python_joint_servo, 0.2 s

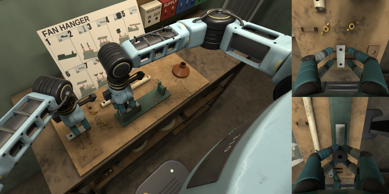R joints 80 10 -89 92 81 -89 -97, 418 40 119, 0 0 -100, -100 3 0, 4, tips 20 -10 129, 19 10 129, -19 9 129, -19 -10 129. L joints 77 46 -92 99 -101 79 -129, 478 190 63, 0 -1 -100, -100 5 0, 35, tips 19 25 131, 19 -26 131, -19 -26 131, -19 25 131. Torso joints 755. Base. Camera 161 178 625, 39 -38 -84, -65 -76 5
right.servo_j([1.404, 0.179, -1.554, 1.599, 1.406, -1.562, -1.696])
right.gripper.move(0.004)
right.move_thumb(0.020, -0.010, 0.129)
right.move_index(0.019, 0.010, 0.129)
right.move_middle(-0.019, 0.009, 0.129)
right.move_ring(-0.019, -0.010, 0.129)
left.servo_j([1.339, 0.805, -1.609, 1.720, -1.764, 1.386, -2.251])
left.gripper.move(0.035)
left.move_thumb(0.019, 0.025, 0.131)
left.move_index(0.019, -0.026, 0.131)
left.move_middle(-0.019, -0.026, 0.131)
left.move_ring(-0.019, 0.025, 0.131)
torso.move(0.755)
base.move(0.000, 0.000, 0.000)

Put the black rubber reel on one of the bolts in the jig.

right.servo_j([1.401, 0.180, -1.557, 1.597, 1.402, -1.558, -1.698])
right.gripper.move(0.000)
right.move_thumb(0.018, -0.001, 0.125)
right.move_index(0.019, -0.006, 0.121)
right.move_middle(-0.019, -0.006, 0.121)
right.move_ring(-0.019, 0.006, 0.121)
left.move_middle(-0.019, -0.026, 0.132)
left.move_ring(-0.019, 0.026, 0.131)
